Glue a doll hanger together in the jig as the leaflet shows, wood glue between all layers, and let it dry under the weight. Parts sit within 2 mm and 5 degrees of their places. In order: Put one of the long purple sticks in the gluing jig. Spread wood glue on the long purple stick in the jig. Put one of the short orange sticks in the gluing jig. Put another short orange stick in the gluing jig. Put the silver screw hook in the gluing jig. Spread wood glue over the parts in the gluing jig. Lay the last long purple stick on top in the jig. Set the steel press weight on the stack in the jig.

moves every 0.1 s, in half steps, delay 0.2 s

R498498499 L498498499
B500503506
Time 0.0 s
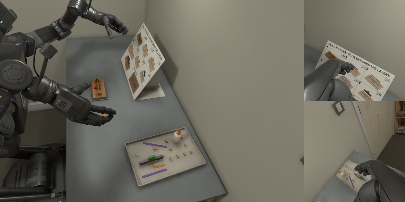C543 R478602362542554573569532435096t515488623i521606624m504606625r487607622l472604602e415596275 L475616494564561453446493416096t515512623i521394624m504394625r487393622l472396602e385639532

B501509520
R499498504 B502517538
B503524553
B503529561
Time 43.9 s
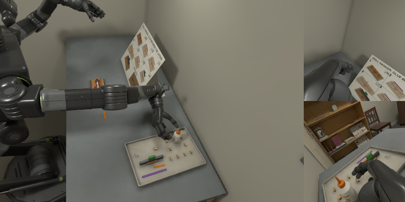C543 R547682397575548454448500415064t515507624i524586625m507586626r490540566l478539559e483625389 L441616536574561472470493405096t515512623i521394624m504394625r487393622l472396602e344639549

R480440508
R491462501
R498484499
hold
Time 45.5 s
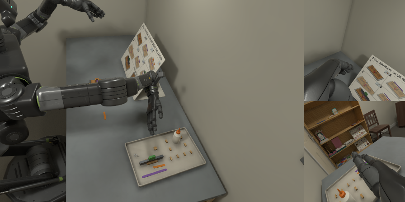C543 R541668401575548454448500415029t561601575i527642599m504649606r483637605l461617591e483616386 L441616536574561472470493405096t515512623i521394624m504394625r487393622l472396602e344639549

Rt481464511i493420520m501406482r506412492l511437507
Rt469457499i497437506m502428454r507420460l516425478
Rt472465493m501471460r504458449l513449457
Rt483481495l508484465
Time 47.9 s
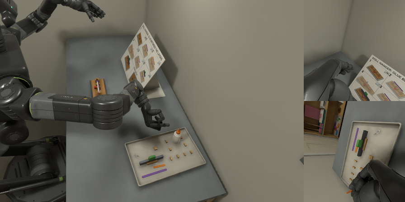C543 R540669395596504472479577440000t521545580i518548625m506544575r490540566l478539560e482615362 L441616536574561472470493405096t515512623i521394624m504394625r487393622l472396602e344639549

R497502491531504474500
R499502491533506475500
R497502491535506478500
R496502492535508478500
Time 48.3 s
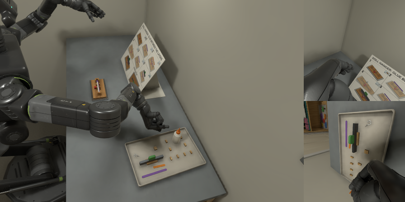C543 R539669393595494468492591459000t521545580i518548625m506544575r490540566l478539560e481617356 L441616536574561472470493405096t515512623i521394624m504394625r487393622l472396602e344639549

R496502492534508479500
R499500491535508478500
R499500491535508478500
R498500493534508479500
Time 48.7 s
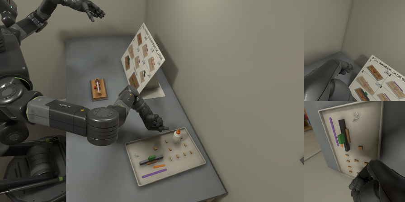C543 R539670391591488461505598482000t521545580i518548625m506544575r490540566l478539560e480620351 L441616536574561472470493405096t515512623i521394624m504394625r487393622l472396602e344639549

R498500493534510479500e495504488
R498500493535510482500
R498500493535512482500
R498500493535512482500
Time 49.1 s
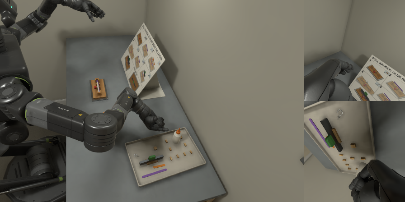C543 R539670390586485452519598505000t521545580i518548625m506544575r490540566l478539560e479622347 L441616536574561472470493405096t515512623i521394624m504394625r487393622l472396602e344639549

R498500493533510481500
R499500491533510481500
R498500493535512482500
R498498493537514484500
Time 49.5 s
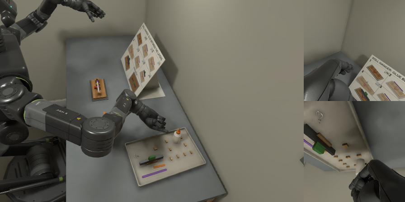C543 R538671388581488442532591526000t521545580i518548625m506544575r490540566l478539560e478623343 L441616536574561472470493405096t515512623i521394624m504394625r487393622l472396602e344639549

R498498493537514484500
R498498493537514484500
R501498492535514484500
R499498491534516486500
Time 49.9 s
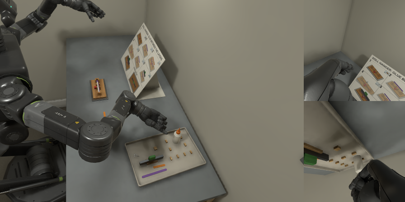C543 R538671386574495433545578543000t521545580i518548625m506544575r490540566l478539560e477625340 L441616536574561472470493405096t515512623i521394624m504394625r487393622l472396602e344639549

R498498493534516486500
R498498493536514486500
R499498491536516486500e495500490
R499498491536518486500
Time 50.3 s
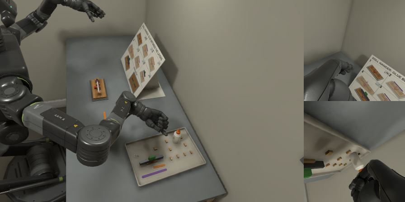C543 R538671385567503426556563553000t521545580i518548625m506544575r490540566l478539560e475627338 L441616536574561472470493405096t515512623i521394624m504394625r487393622l472396602e344639549

R499498491534518486500
R499498491533518488500
R499496491535518488500
R499498491535518488500
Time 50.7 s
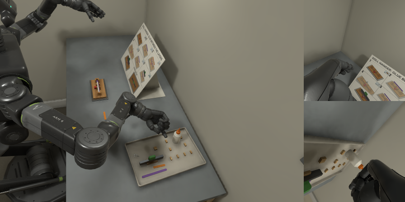C543 R538672383559516421568543559000t521545580i518548625m506544575r490540566l478539560e474628336 L441616536574561472470493405096t515512623i521394624m504394625r487393622l472396602e344639549

R499498491533520488500
R499498491533520488500
R499498491533520488500
R499498489533522488500
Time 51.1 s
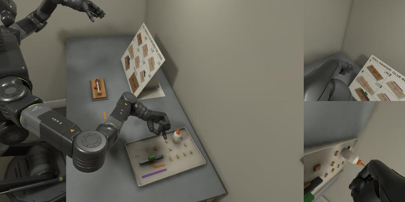C543 R537673381549533419580521557000t521545580i518548625m506544575r490540566l478539560e473629334 L441616536574561472470493405096t515512623i521394624m504394625r487393622l472396602e344639549

R499496489533522490500
R499498489533522490500
R497498489533522490500
R497498489533524490500
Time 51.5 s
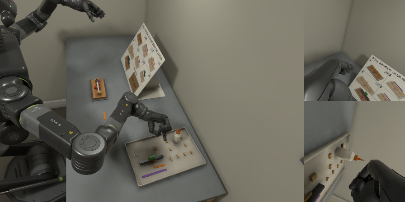C543 R537673379540548422588502547000t521545580i518548625m506544575r490540566l478539560e472630333 L441616536574561472470493405096t515512623i521394624m504394625r487393622l472396602e344639549

R497498489531524489500
R499498489531524489500e499496497
R499498489530526491500
R500498487530528491500
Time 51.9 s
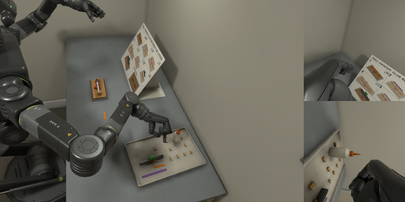C543 R537674377533562429594486531000t521545580i518548625m506544575r490540566l478539560e472631332 L441616536574561472470493405096t515512623i521394624m504394625r487393622l472396602e344639549

R498500487528528490500
R498500487528528490500
R497498489528528490500
R497498489528528490500
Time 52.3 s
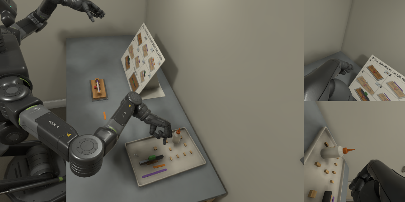C543 R536675375524574437597476509000t521545580i518548625m506544575r490540566l478539560e471630331 L441616536574561472470493405096t515512623i521394624m504394625r487393622l472396602e344639549

R498500487528528492500
R498502487526530492500
R498502487523532493500
R497502489523534493500
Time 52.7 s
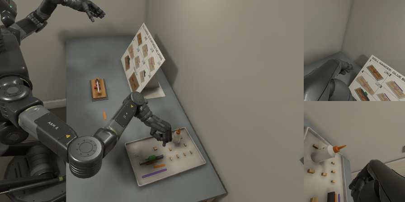C543 R536676373518584449594470484000t521545580i518548625m506544575r490540566l478539560e471631330 L441616536574561472470493405096t515512623i521394624m504394625r487393622l472396602e344639549

R498500487523534493500
R498500487523532493500
R498502487521534492500
R496502486518536491500e506498508
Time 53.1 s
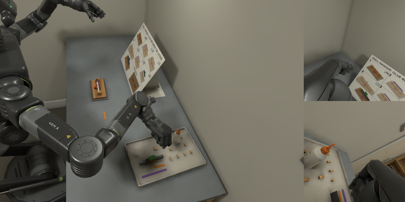C543 R536677371512591460586470458000t521545580i518548625m506544575r490540566l478539560e471632331 L441616536574561472470493405096t515512623i521394624m504394625r487393622l472396602e344639549

R495504488517536493500
R498502487517536493500
R499502491512528495500
R497500495505514497500
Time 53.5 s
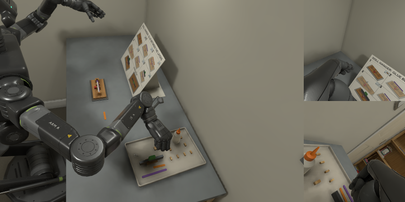C543 R535678369508595470571473435000t521545580i518548625m506544575r490540566l478539560e472632332 L441616536574561472470493405096t515512623i521394624m504394625r487393622l472396602e344639549

hold
hold
R498498499500500500500
hold
hold
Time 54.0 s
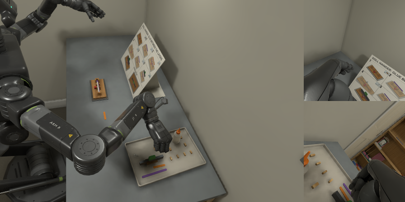C543 R535679368507596473564475428000t521545580i518548625m506544575r490540566l478539560e473633333 L441616536574561472470493405096t515512623i521394624m504394625r487393622l472396602e344639549

hold
R497496501
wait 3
R497500495505514497500
R497504491510530495500
R496506486513540494500
R496506486510540495500
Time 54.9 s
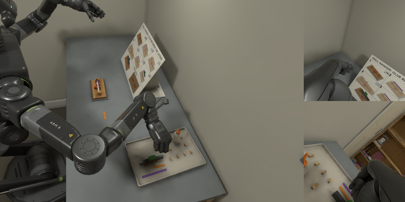C543 R535679368507596474560476424000t521545580i518548625m506544575r490540566l478539560e473633334 L441616536574561472470493405096t515512623i521394624m504394625r487393622l472396602e344639549

R496506486508540494500e511492518
R498508487508540496500e512478521
R498508487505540497500e515468526
R496508486501540496500e517468531
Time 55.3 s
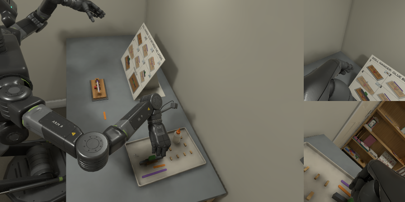C543 R535681365504598480535479409000t521545580i518548625m506544575r490540566l478539560e474634336 L441616536574561472470493405096t515512623i521394624m504394625r487393622l472396602e344639549

R496510486499542497500e515472532
R496512486497542497500e517478537
R498516487494540498500e517484543
R498520487492538499500e517492545
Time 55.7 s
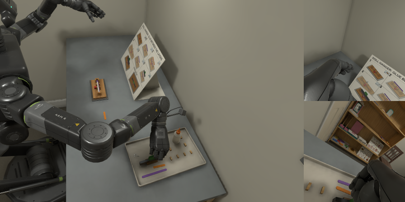C543 R534683363500598480508480402000t521545580i518548625m506544575r490540566l478539560e477628342 L441616536574561472470493405096t515512623i521394624m504394625r487393622l472396602e344639549

R497522491492532499500e514502542
R496526492494524500500e510510533
R497516495
R499506497498504499500
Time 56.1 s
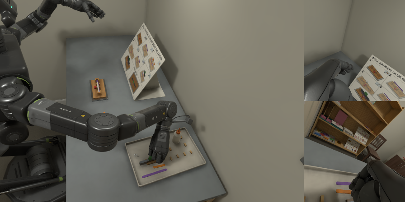C543 R534688360496597475484475405000t521545580i518548625m506544575r490540566l478539560e480626350 L441616536574561472470493405096t515512623i521394624m504394625r487393622l472396602e344639549

R498496499500502500500
hold
hold
R498502499
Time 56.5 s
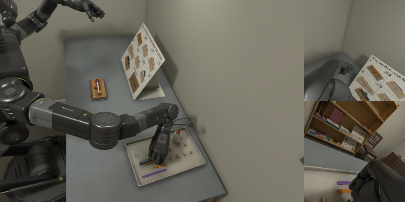C543 R534690360494597475480474406000t521545580i518548625m506544575r490540566l478539560e481627352 L441616536574561472470493405096t515512623i521394624m504394625r487393622l472396602e344639549

R496506499
R496508499
R496508499
R498508499
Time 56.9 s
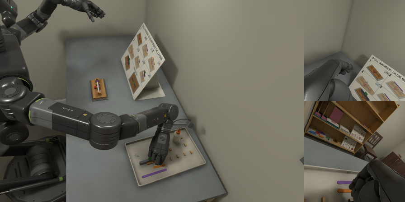C543 R534691360494597475480474405000t521545580i518548625m506544575r490540566l478539560e481627352 L441616536574561472470493405096t515512623i521394624m504394625r487393622l472396602e344639549

R498508499500498500500
R498508499
R496508499
R498508499
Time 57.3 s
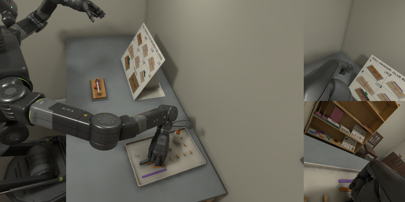C543 R534693360494597475481474405000t521545580i518548625m506544575r490540566l478539560e481628352 L441616536574561472470493405096t515512623i521394624m504394625r487393622l472396602e344639549

R497506501
R497506501
R498496499
Ri499500500
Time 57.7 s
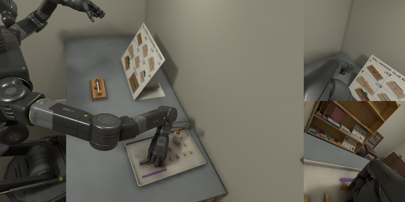C543 R533694360494597475481474405000t521545580i518548625m506544575r490541566l478539560e481629353 L441616536574561472470493405096t515512623i521394624m504394625r487393622l472396602e344639549

hold
hold
hold
hold
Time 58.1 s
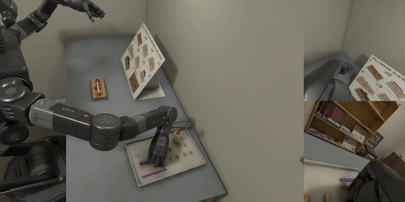C543 R533694360494597475481474405000t521545580i517548625m506544575r490540566l478539560e481629352 L441616536574561472470493405096t515512623i521394624m504394625r487393622l472396602e344639549

R497498501
R499500502
R511500506
R522500509
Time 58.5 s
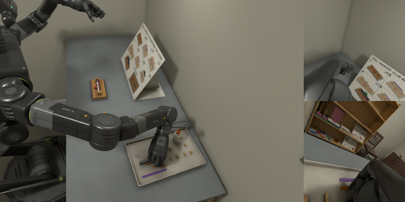C543 R533694360494597475481474405000t521545580i517548625m506544575r490540566l478539560e481629352 L441616536574561472470493405096t515512623i521394624m504394625r487393622l472396602e344639549

R529498514
R531498514
R531498514i500499500
R527498513
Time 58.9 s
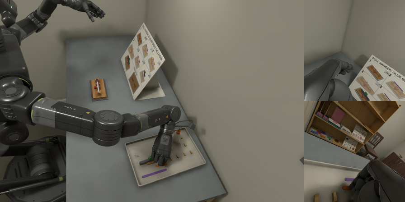C543 R538694362494597475481474405000t521545580i517548625m506544575r490540566l478539560e482630357 L441616536574561472470493405096t515512623i521394624m504394625r487393622l472396602e344639549

R517498507
R505496504
R500482500
R498466499
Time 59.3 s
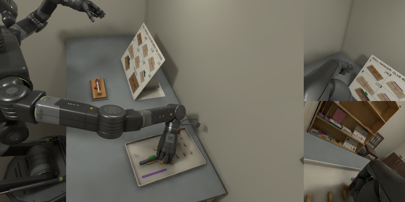C543 R543694364494597475481474405000t521545580i517548625m506544575r490540566l478539560e484632365 L441616536574561472470493405096t515512623i521394624m504394625r487393622l472396602e344639549

R499468497
hold
hold
hold
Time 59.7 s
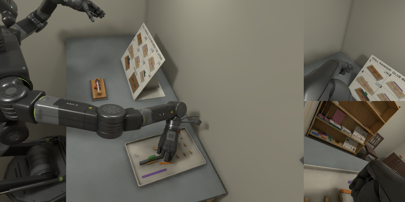C543 R543690364494597475481474405000t521545580i517548624m506544575r490540566l478539560e484630364 L441616536574561472470493405096t515512623i521394624m504394625r487393622l472396602e344639549

R497480501
R497466501
R498468499
hold
hold
